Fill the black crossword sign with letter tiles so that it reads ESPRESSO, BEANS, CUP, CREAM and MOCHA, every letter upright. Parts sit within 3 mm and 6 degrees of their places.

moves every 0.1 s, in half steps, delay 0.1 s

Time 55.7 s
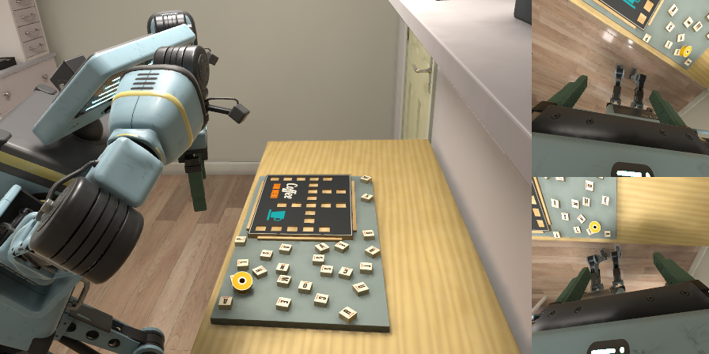C526 R465595434499600500512500401110e444568365 L444592528500600501512501401110e424563597

hold
B500501496
B500503487
B500506473
B500509460
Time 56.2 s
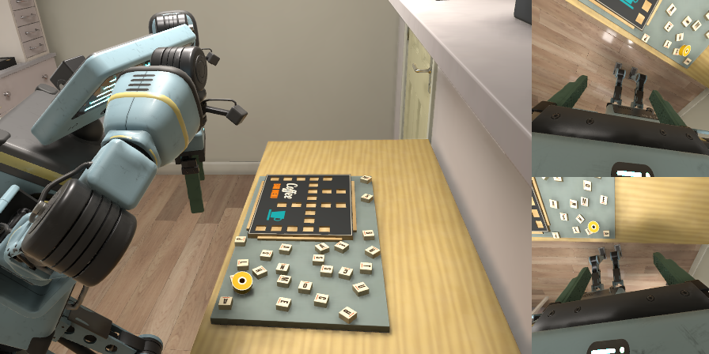C526 R463595431499600500508500400110e439568364 L446592526500600501508501400110e429563596

B500511449
B501513439
B501515432
B501516427
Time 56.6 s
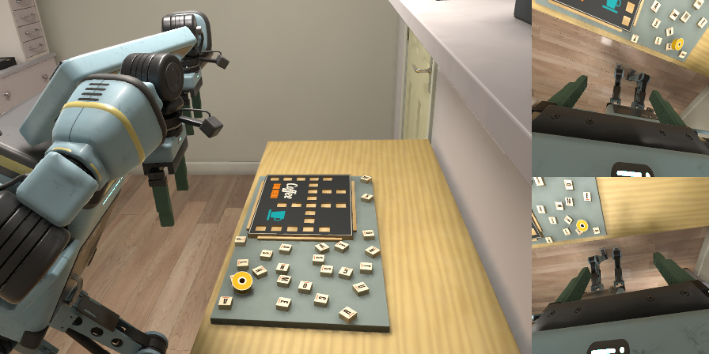C526 R452595420499600500490500400110e417568358 L453592517500600501490501400110e448563588

B501516425
B501516425
B500516428
B500515434
